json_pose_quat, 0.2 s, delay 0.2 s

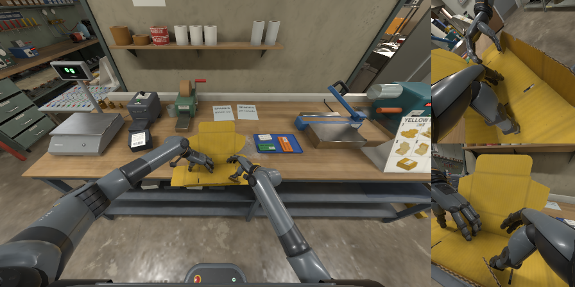R 556 -79 908, 15 58 -80, 97 7 23, 68, tips 17 5 124, 27 89 125, 6 90 125, -16 90 121. L 571 82 877, 2 -2 -100, -1 100 -2, 96, tips 18 10 122, 29 -106 123, 6 -107 125, -18 -107 121. Base. Head 0 46. Camera 126 1 1536, 70 0 -71, 0 -100 0
{"right": {"position": [0.556, -0.079, 0.908], "rotation": [0.143, -0.619, -0.719, -0.284], "gripper": 0.068, "thumb": [0.017, 0.005, 0.124], "index": [0.027, 0.089, 0.125], "middle": [0.006, 0.090, 0.125], "ring": [-0.016, 0.090, 0.121]}, "left": {"position": [0.571, 0.082, 0.877], "rotation": [0.012, -0.004, 1.000, -0.012], "gripper": 0.096, "thumb": [0.018, 0.010, 0.122], "index": [0.029, -0.106, 0.123], "middle": [0.006, -0.107, 0.125], "ring": [-0.018, -0.107, 0.121]}, "base": [0.000, 0.000, 0.000], "head": [0.001, 0.800]}

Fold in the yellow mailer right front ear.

{"right": {"position": [0.577, -0.163, 0.913], "rotation": [0.158, -0.592, -0.742, -0.272], "gripper": 0.070, "thumb": [0.018, 0.004, 0.124], "index": [0.027, 0.090, 0.125]}, "left": {"position": [0.568, 0.085, 0.862], "rotation": [0.002, -0.004, 1.000, 0.007], "thumb": [0.018, 0.008, 0.122], "middle": [0.006, -0.106, 0.126]}}
